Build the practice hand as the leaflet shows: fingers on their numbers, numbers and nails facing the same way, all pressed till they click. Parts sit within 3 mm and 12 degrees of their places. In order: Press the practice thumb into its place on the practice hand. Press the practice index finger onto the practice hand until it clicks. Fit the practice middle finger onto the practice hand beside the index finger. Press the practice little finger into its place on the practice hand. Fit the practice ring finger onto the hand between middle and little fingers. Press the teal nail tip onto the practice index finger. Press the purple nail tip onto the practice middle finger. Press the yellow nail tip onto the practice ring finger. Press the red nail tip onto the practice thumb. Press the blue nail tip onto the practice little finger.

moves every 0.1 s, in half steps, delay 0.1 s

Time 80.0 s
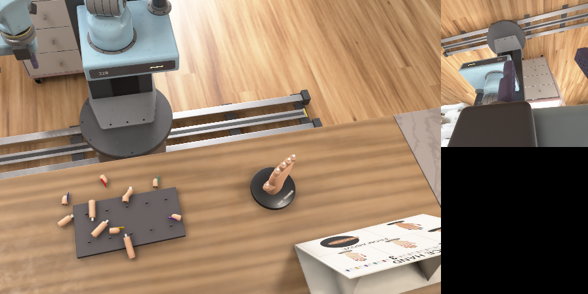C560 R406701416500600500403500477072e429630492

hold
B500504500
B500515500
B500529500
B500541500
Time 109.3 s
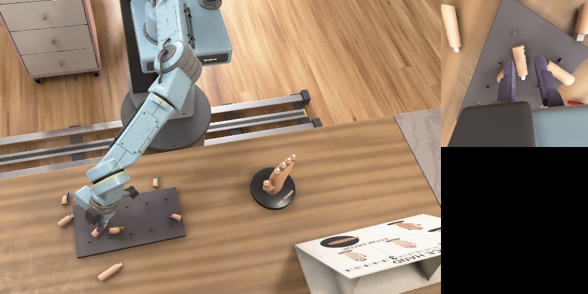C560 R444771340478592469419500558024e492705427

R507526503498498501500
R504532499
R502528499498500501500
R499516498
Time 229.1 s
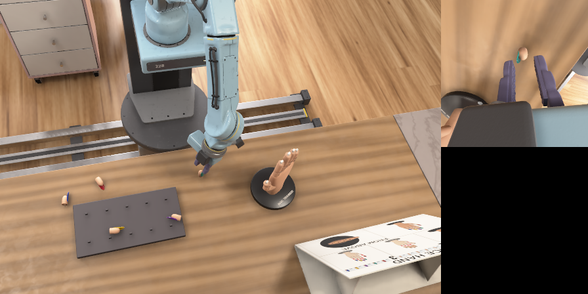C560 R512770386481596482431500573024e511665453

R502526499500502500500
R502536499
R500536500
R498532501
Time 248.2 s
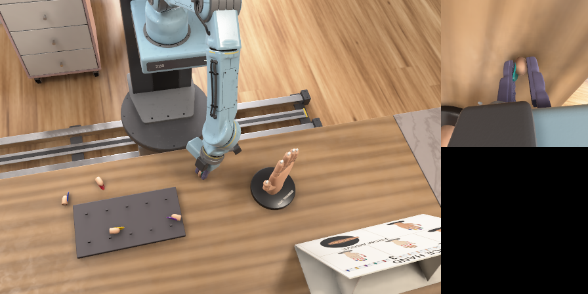C560 R512781386481596481432501573015e514670450

R510472497
R523450494
R541426488498498501500
R556410485
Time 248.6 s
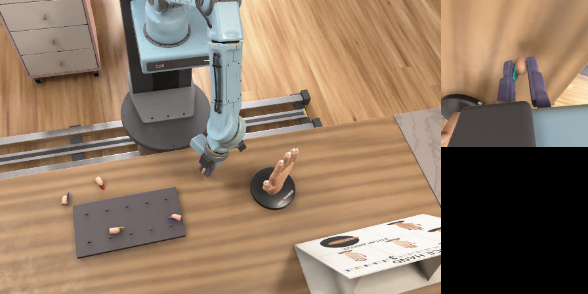C560 R515772385481596481431501573015e514667452

R566398482501498502500
R570394481501496502500
R572394480
R572398480498498501500
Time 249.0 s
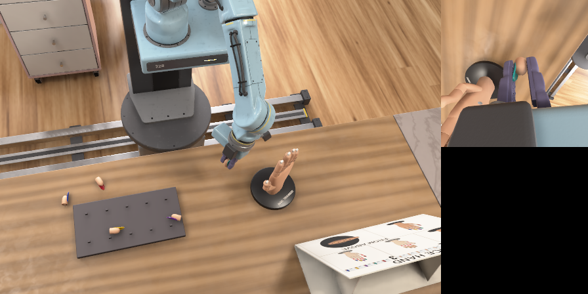C560 R530750381481596481430500571015e517662459

R575398478
R581398476498496501500
R580418477
R572442477500498500500
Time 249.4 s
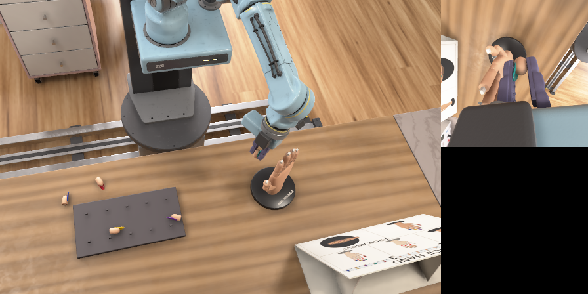C560 R547727376481596479428501570015e522664461

R556468482
R535490490
R516502496
hold
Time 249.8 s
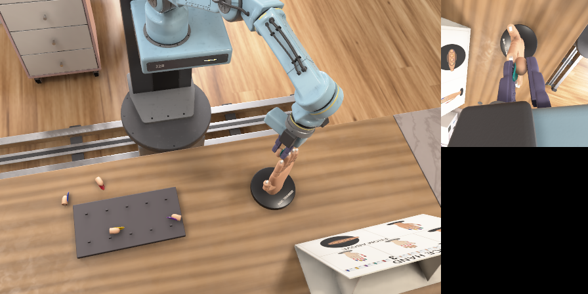C560 R558721374481596479428500569015e528674456

R500502497
hold
hold
hold
R485502503
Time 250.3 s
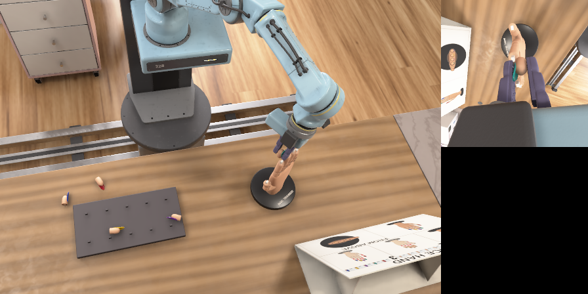C560 R558721373481596479428501569015e529675456

R469508508
R447518516
R429534521500502500500
R416554523
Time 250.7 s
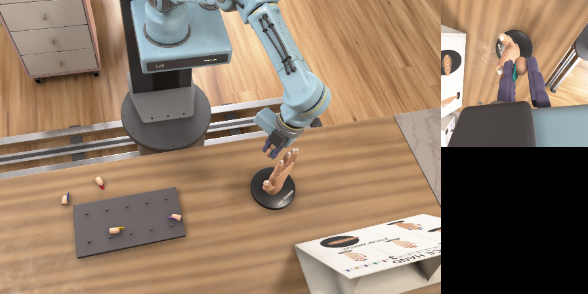C560 R550725375481596479428501569015e525668459

R413572523501502502500e459462512
R416586523501504502500
R419592524
R425598522501504502500
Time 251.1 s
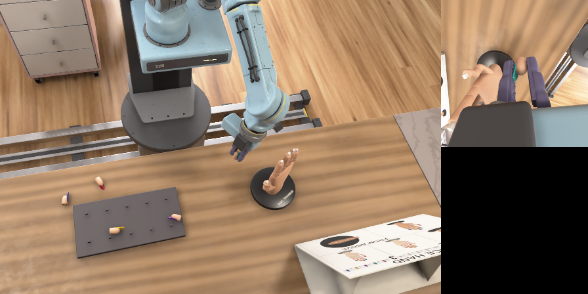C560 R531741381480596480430500571015e517659462

R431600520
R440602516503502500500
R449604515502502499500
R463592510500502500500
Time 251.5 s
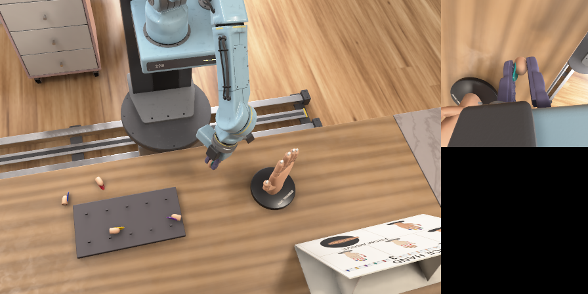C560 R516764385479596481431499572015e514662458

R474574509
R486550505500502500500
R494528502
R498510501
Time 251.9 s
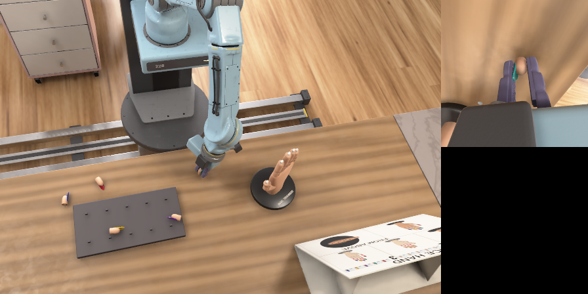C560 R511778386479596482432499573015e515669452

hold
R500500500
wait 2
R502502499501500502500
R502506499504500502500
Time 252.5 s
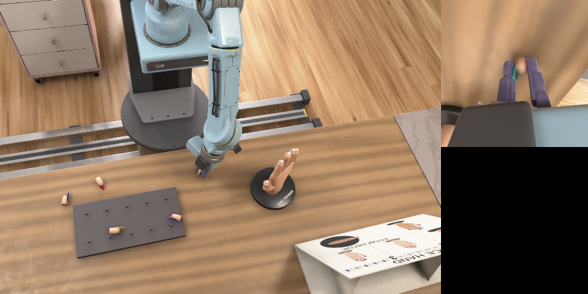C560 R511779386479596482432499573015e515670451

R500508500
R498510501
R500510500
R500508500
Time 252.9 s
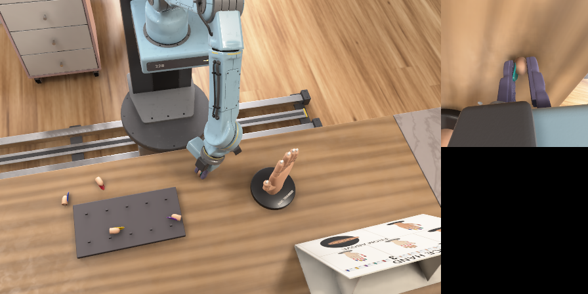C560 R511781386478596483432497573015e515671450

R500500500
hold
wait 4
R500500500500500500510
R500500500500500500509
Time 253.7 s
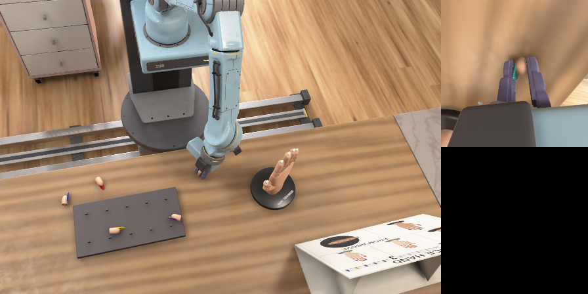C560 R511781386478596483432497573015e515671450

hold
hold
R502500499
R504500495
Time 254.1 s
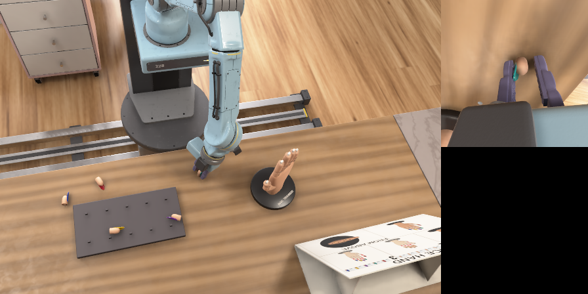C560 R511781386478596483432497573024e515671450

R505498494
R503488498
R500476500
R498462501499500498500
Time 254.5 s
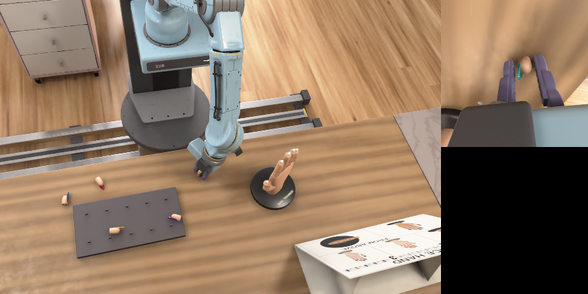C560 R512780385478596483432497573024e515671450

R498458501498498497500
R498464501498498497500
R500478503498498497500
hold
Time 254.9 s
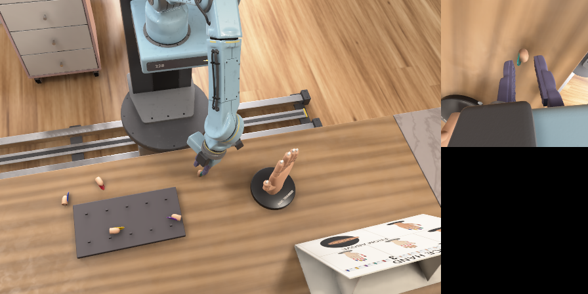C560 R512772386480596482431500573024e513666454

R500498500
hold
hold
R500506500
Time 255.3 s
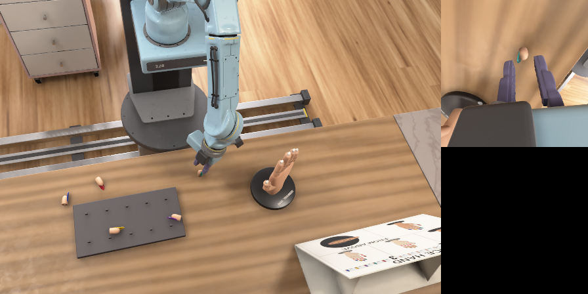C560 R512770386481596481431501572024e512664454

R502514499500502500500
R502526499
R500534500
R500536500
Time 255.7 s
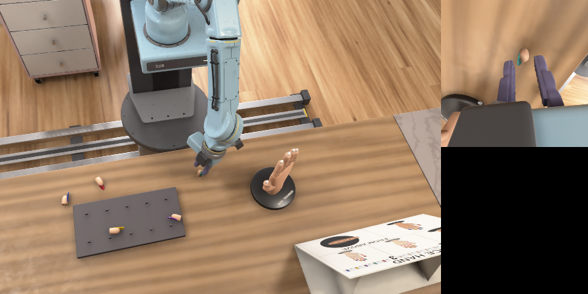C560 R512774386481596481432501573024e513666453

R498532501
R498522501
R498510501
R500504500
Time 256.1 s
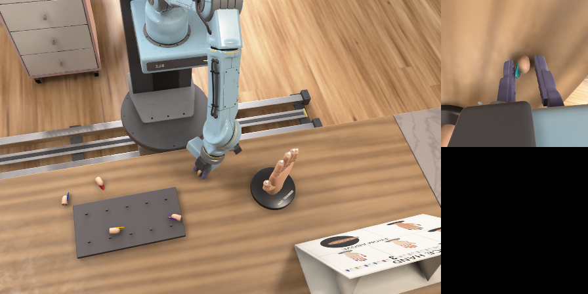C560 R512780386481596481432501573024e514670450

R500502500
hold
hold
R500500500500500500476
hold
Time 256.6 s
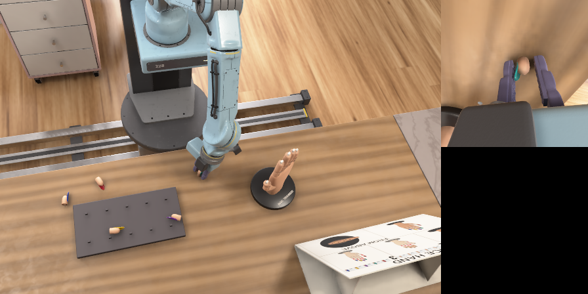C560 R512781386481596481432501573024e515671450

hold
hold
hold
hold
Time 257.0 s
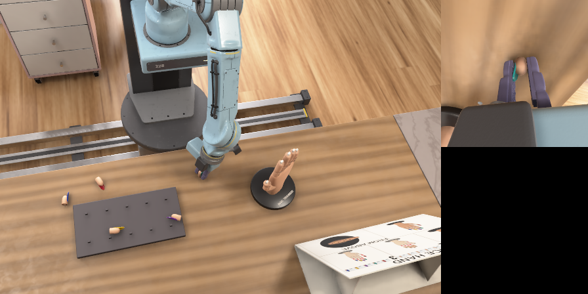C560 R512781386481596481432501573015e515671450

R500496500
R502488499
R510472497
R524450492
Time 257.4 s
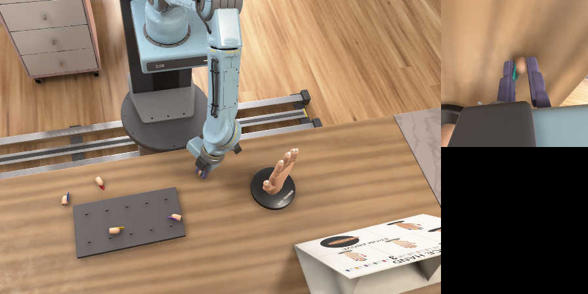C560 R512779386481596481432501573015e514670451

R539428489
R556408485500498500500
R567396484
R570394481500498500500
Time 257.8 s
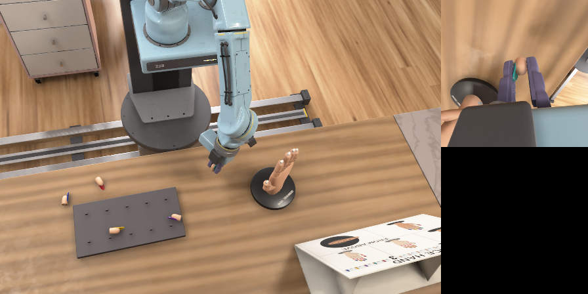C560 R522762383481596481431501572015e516664456

R574394479500496500500
R575396478
R580396477498498501500
R582402478498498501500
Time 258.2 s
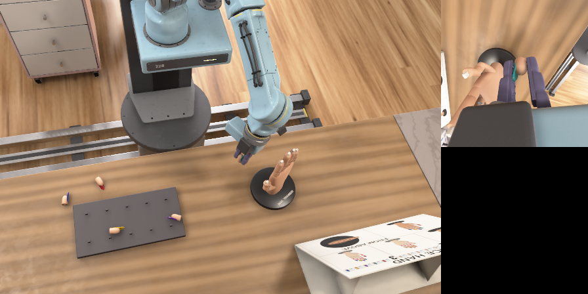C560 R538738379481596480429501571015e519662461

R581418479500496500500
R574440479
R556468482
R538488488
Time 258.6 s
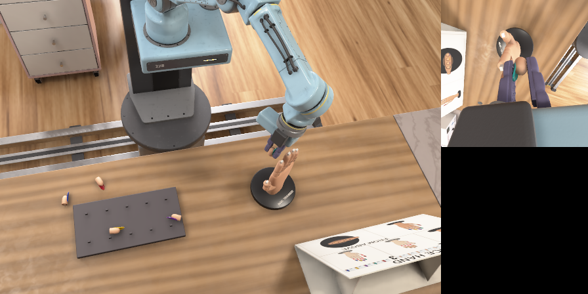C560 R555722374482596480428501569015e526669458

R517502493
hold
hold
hold
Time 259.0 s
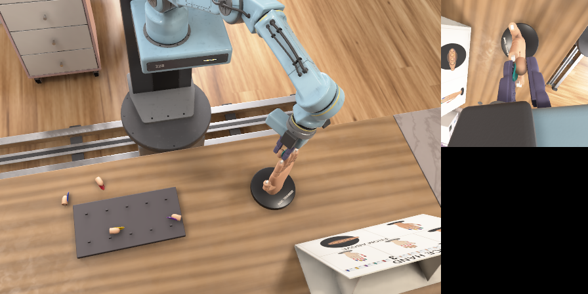C560 R558721373482596480428501569015e529675455

R485502503
R467508509
R446518517
R431534520501502502500
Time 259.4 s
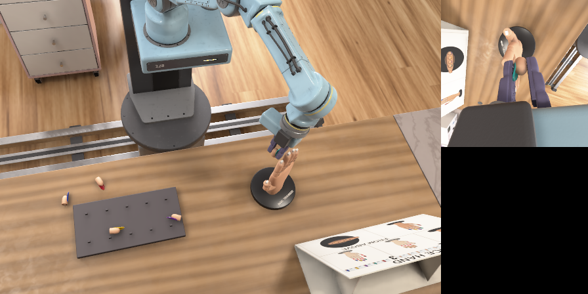C560 R554723375482596480428501569015e527671457

R416554523
R411572524501502502500
R416582523500504500500e462476502
R420590523e468488493
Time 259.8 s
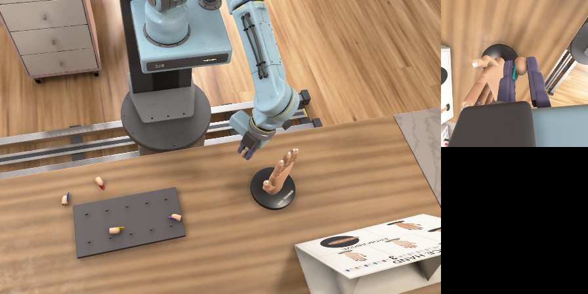C560 R535736380481596480429500571015e520661462

R426596521503502500500
R432600519503502500500
R438606517501504502500
R447604516
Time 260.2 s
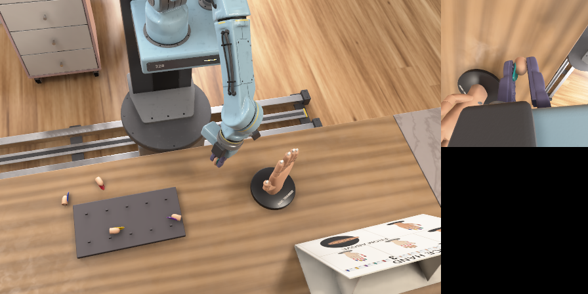C560 R519758384480596482431499572015e514660459

R464592511500502500500
R474576509
R486550505
R494528502
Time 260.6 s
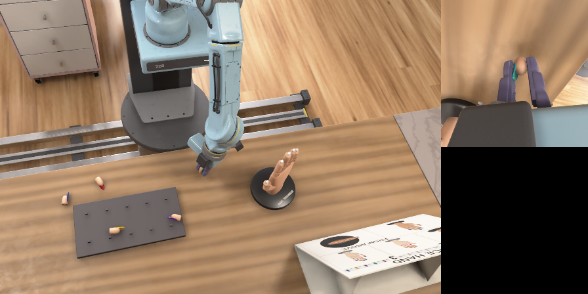C560 R512777386479596482432499573015e514668453

hold
R500502500
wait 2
R500502500
R500504500503500500500
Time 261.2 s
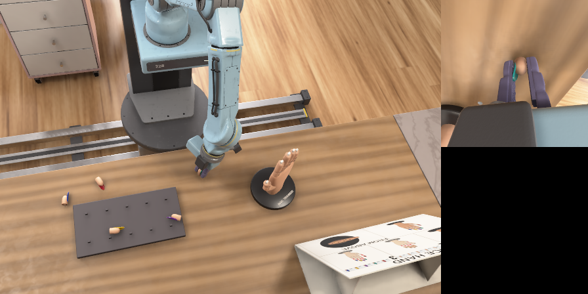C560 R511779386480596482432499573015e515670451

R500506500
R500508497503500500500
R500510500
R500510500
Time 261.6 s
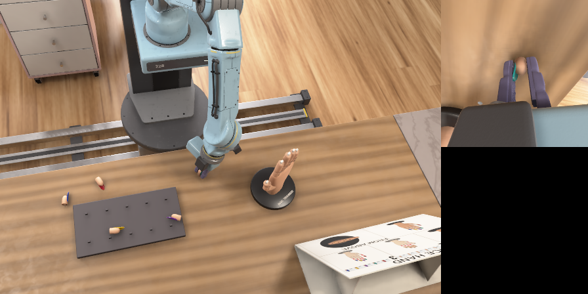C560 R511780386479596484432498573015e515671450

R500508500
R500500500
hold
hold
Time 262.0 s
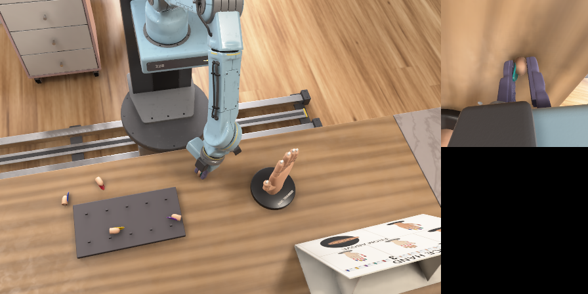C560 R511781386479596484432497573015e515671450

hold
hold
hold
R500500500500500500510
R500500500500500500509
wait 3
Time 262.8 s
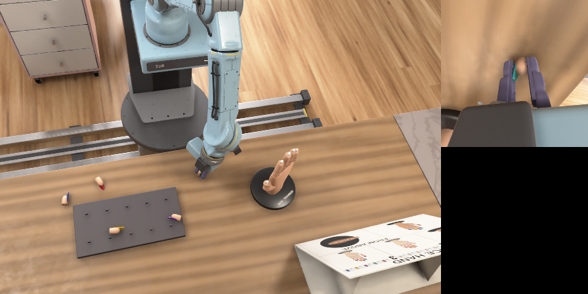C560 R511781386479596484432497573017e515671450

hold
hold
R503500498
R504498495
R504492495
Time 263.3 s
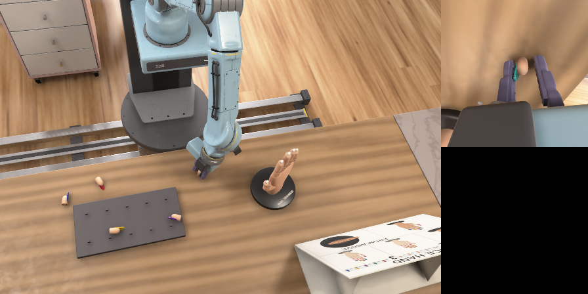C560 R512781386479597484432497573024e515671450

R500482497
R502466499
R500450500
R498452501497500500500
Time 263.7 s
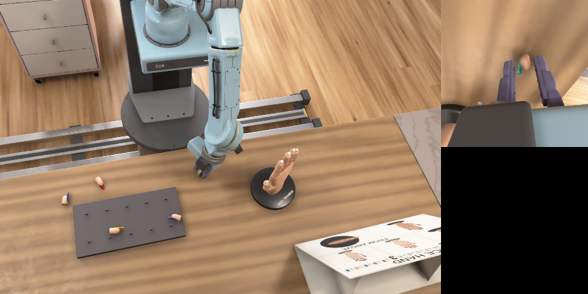C560 R512777385479597484432497573024e514669451

R500466503496498498500
R501488502
R498504501499498498500
R498508501
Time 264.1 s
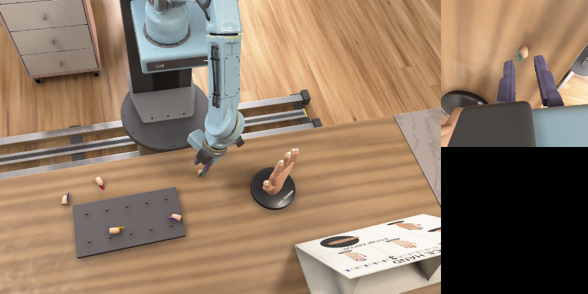C560 R512769386480596482431500573024e513664455

R498504501499500498500
hold
hold
R502504499
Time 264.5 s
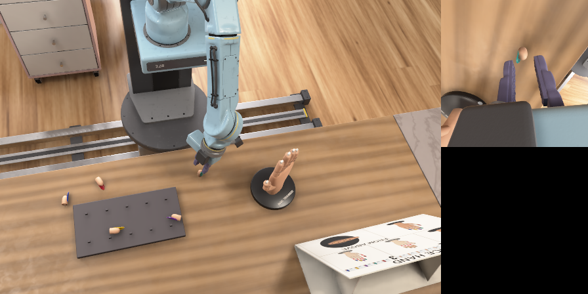C560 R512771386481596481431501572024e512665454

R502512499500502500500
R502526499
R502536499500502500500
R500536500
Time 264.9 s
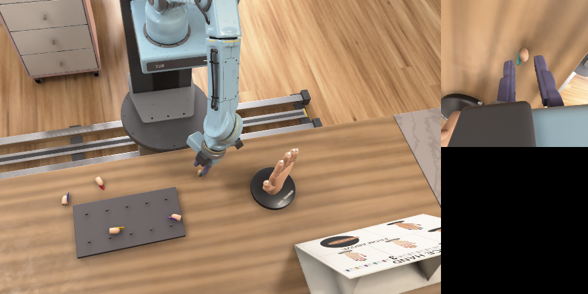C560 R512773386481596481432501573024e513666453

R498532501
R498522501
R498512501
hold
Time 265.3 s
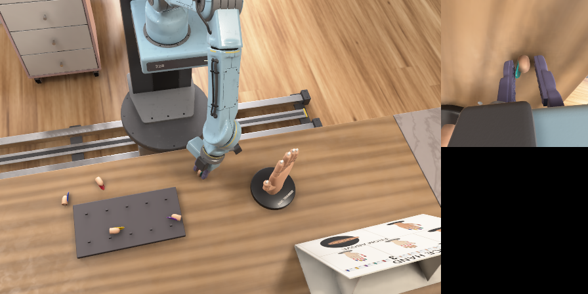C560 R512780386481596482432501573024e515670451

hold
hold
R500500500500500500476
hold
hold
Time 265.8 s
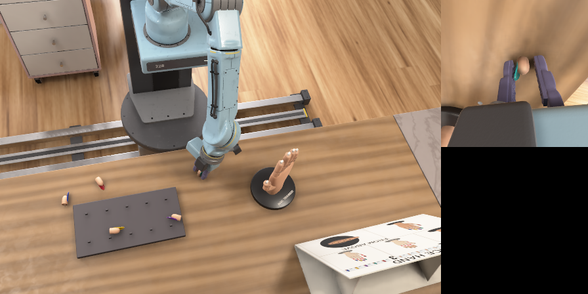C560 R512781386481596481432501573024e515671450

hold
hold
hold
R503496500
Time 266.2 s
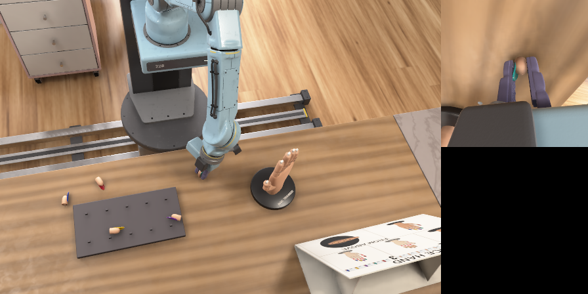C560 R512781386481596482432501573015e515671450

R503490500
R510472497
R523450494
R541426488498498501500
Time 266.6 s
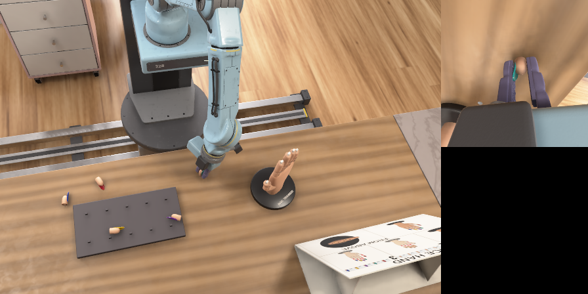C560 R513778386481596481432501573015e515669452

R556408485
R566398482500496500500
R569396480
R574394479500498500500
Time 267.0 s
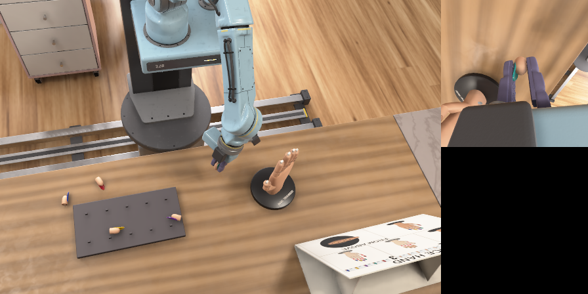C560 R524759383481596480430501572015e517663458

R576394480500496500500
R578398478
R580404477498498501500
R580416477498498501500
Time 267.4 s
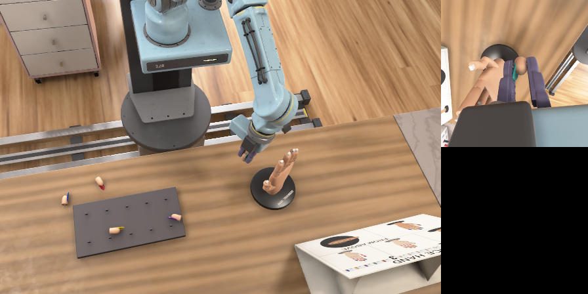C560 R541735378482596480429501570015e521663461

R572438477500496500500
R553468481
R535492487
R518502494
